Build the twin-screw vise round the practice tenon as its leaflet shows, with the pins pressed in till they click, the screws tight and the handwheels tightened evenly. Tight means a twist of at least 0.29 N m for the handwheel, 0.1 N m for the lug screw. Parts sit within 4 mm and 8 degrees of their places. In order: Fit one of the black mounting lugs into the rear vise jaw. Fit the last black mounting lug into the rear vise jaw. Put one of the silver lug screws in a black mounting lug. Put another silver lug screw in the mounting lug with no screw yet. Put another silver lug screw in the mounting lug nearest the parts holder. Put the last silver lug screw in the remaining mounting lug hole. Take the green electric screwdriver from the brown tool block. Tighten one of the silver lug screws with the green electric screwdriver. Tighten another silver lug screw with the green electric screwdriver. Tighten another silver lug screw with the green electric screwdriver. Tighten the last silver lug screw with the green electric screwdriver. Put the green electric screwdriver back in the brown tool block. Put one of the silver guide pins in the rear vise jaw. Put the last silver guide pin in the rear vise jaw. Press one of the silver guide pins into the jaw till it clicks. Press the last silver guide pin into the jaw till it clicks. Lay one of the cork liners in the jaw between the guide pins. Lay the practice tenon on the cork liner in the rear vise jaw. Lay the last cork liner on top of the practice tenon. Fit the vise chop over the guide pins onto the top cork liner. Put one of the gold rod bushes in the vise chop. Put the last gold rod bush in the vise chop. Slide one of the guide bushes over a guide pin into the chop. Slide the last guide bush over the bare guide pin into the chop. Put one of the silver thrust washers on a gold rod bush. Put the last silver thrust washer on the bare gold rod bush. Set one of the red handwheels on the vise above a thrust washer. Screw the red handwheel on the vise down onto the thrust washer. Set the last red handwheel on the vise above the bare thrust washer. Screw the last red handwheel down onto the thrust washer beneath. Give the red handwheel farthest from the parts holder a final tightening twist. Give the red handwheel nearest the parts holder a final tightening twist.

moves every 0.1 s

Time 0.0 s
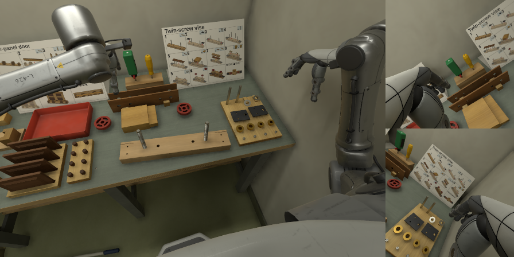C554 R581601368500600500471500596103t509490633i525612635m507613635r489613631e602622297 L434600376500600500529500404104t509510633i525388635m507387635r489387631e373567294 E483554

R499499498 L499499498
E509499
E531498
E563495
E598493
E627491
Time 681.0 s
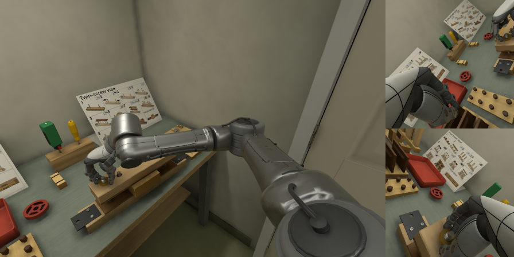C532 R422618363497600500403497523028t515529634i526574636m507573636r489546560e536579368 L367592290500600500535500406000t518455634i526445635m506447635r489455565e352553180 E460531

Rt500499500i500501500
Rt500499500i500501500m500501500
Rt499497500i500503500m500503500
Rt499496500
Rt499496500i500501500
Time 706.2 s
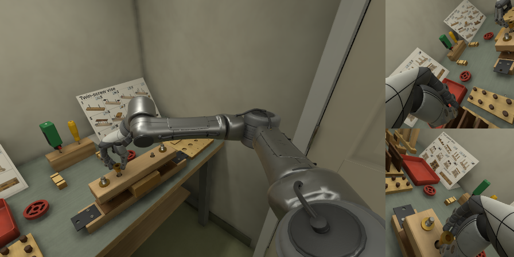C532 R431611372497600497403498523022t515530634i526568636m507569635r488547560e545572369 L367592290500600500535500406000t518455634i526445635m506447635r489455565e351553180 E460531

hold
R500502500
R500504500
R501505499
R501505499
R501505499
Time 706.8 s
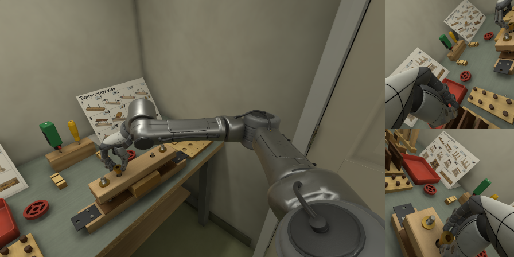C532 R431613372497600497403498523022t515530634i526568636m507569635r488547560e546573369 L367592290500600500535500406000t518455634i526445635m506447635r489455565e351553180 E460531

R501505499
R501505499
R501506499
R501506499
R501506499
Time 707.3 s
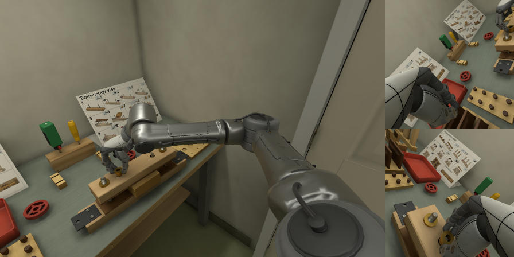C532 R431616372497600497403498523022t515530634i526568636m507569635r488547560e546575368 L367592290500600500535500406000t518455634i526445635m506447635r489455565e351553180 E460531

R501505499
R501505499
R501503500
hold
hold
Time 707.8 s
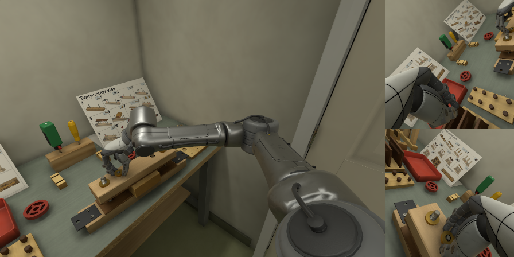C532 R431619372497600497403498523022t515530634i526568636m507569635r488547560e546577368 L367592290500600500535500406000t518455634i526445635m506447635r489455565e352553180 E460531

hold
Rt500504499i500497499m500499499
Rt500501500i500499500m500499500
Rt500499500i500501500m500501500
hold
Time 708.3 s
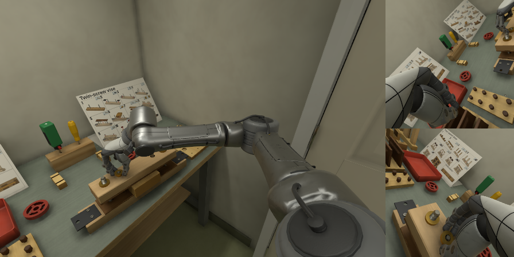C532 R431618372497600497403498523024t515529634i526570636m507570635r488547560e546577368 L367592290500600500535500406000t518455634i526445635m506447635r489455565e351553180 E460531

Rt500499500i500501500m500501500
R501499499t500499500i500501500m500502500
Rt499497500i499504500m500504500
Ri500505500r500499503
Rt500498500r500499505
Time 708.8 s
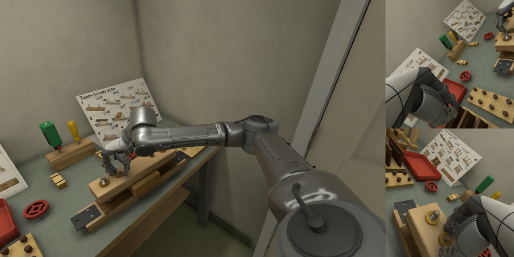C532 R431618372497600497403498523031t515526634i525574636m507574635r488546562e546577368 L367592290500600500535500406000t518455634i526445635m506447635r489455565e351553180 E460531

Rm500501500r500499506
Rm500501500r501499506
Rr501499505
Rr501498504
hold
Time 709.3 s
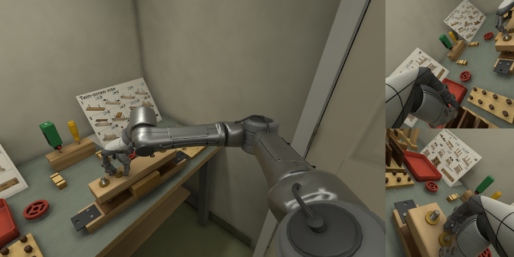C532 R431618372497600497403498523033t515526634i526575636m507575635r490544571e546577368 L367592290500600500535500406000t518455634i526445635m506447635r489455565e351553180 E460531

hold
R501490499
R501481499
R500472500
R501468501t500498500i500502499m500502500
R506467507500503500500t500497500i500503499m500503500
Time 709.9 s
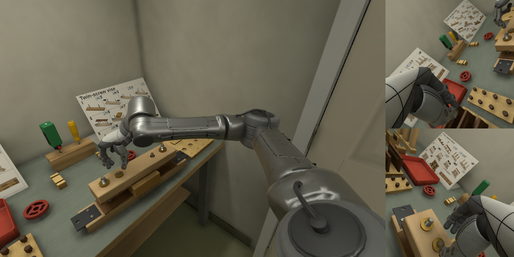C532 R431609372497600498403498523033t515526634i526575636m507575635r490543571e545571369 L367592290500600500535500406000t518455634i526445635m506447635r489455565e351553180 E460531

R513471515500507500500
R523482528500512500500
R532492540500516499500
R536500545500518499500e526492496
R536500546500519499500
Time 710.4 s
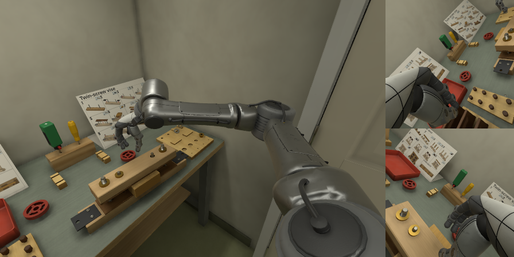C532 R443601388497600498410498543038t514523634i526578635m507578635r490543571e555565368 L367592290500600500535500406000t518455634i526445635m506447635r489455565e351553180 E460531

R535499545500519499500
R535499545500519499500
R535499545501519500500
R536500545501519499500
R536500545501519499500
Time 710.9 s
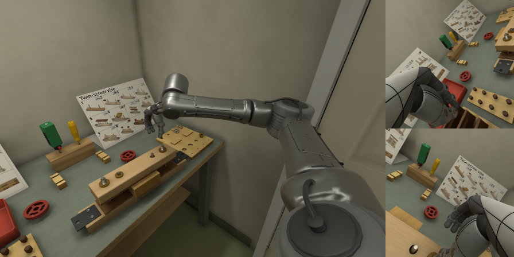C532 R459602409497600498427499568038t514523634i526578635m507578635r490543571e564563366 L367592290500600500535500406000t518455634i526445635m506447635r489455565e351553180 E460531

R535500545501519499500
R535503545501519499500
R535507545501519499500e500500500
R534511544501519499500
R533514543501518499500
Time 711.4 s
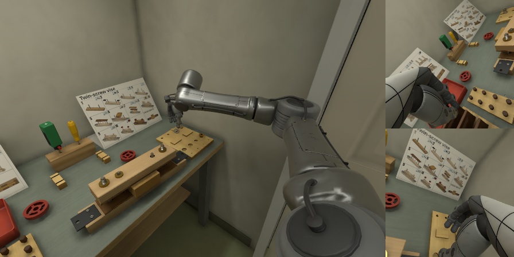C532 R478604435498600499457500590038t514523634i526578635m507578635r490543571e566562365 L367592290500600500535500406000t518455634i526445635m506447635r489455565e351553180 E460531

R533517542501518499500
R533518542501518499500
R533518543501518499500
R532518543501518499500
R532517542501518499500
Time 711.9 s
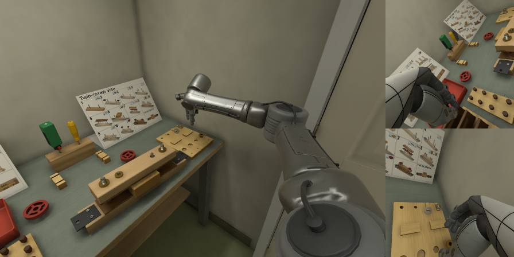C532 R493612455499600499484501599038t514523634i526578635m507578635r490543571e560567367 L367592290500600500535500406000t518455634i526445635m506447635r489455565e351553180 E460531

R531518540501518499500
R527521534501516499500e465509506
R520525527502512499500
R512527516502507499500
R505528506
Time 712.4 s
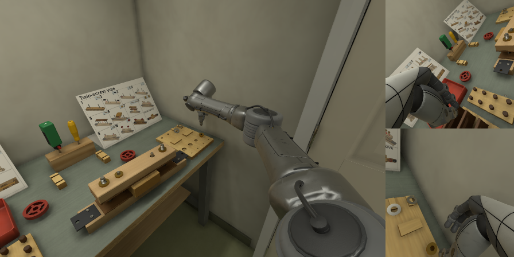C532 R507623473499600499510501599038t514523634i526578635m507578635r490543571e546572369 L367592290500600500535500406000t518455634i526445635m506447635r489455565e351553180 E460531

R501524500
R500518498
R499509498
hold
hold
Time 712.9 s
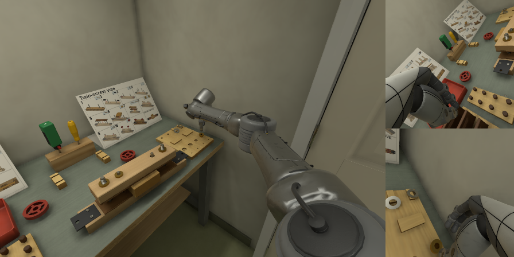C532 R508633474500600500511500599038t514523634i526578635m507578635r490543571e544576368 L367592290500600500535500406000t518455634i526445635m506447635r489455565e351553180 E460531

R500499498
hold
hold
R500498497
hold
R500499497
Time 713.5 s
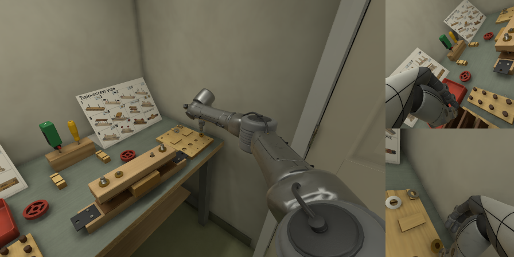C532 R508633474500600500511500599038t514523634i526578635m507578635r490543571e544576368 L367592290500600500535500406000t518455634i526445635m506447635r489455565e351553180 E460531

hold
R500499498
hold
R500501498
R501507498
R501513498
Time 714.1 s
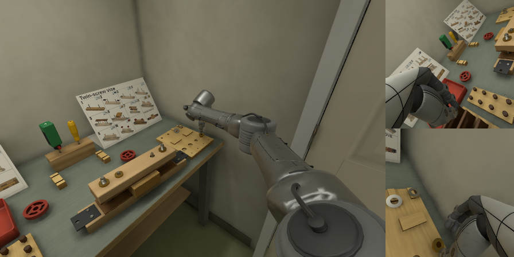C532 R507634474500600500511500599038t514523634i526578635m507578635r490543571e544577368 L367592290500600500535500406000t518455634i526445635m506447635r489455565e351553180 E460531

R501516498
R500516498
R501515498
R501514498
R500512498
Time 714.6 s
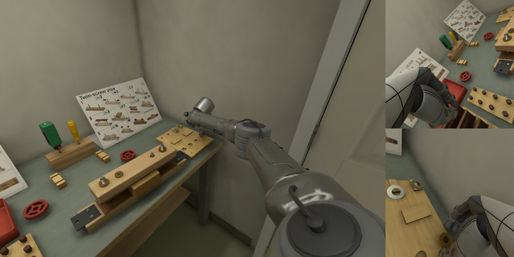C532 R508644474500600500511500599038t514523634i526578635m507578635r490543571e541581367 L367592290500600500535500406000t518455634i526445635m506447635r489455565e351553180 E460531

R500507498
R501502498
hold
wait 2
Rt501503500i500498500m500497500
Rt501505500i500496500m500495500
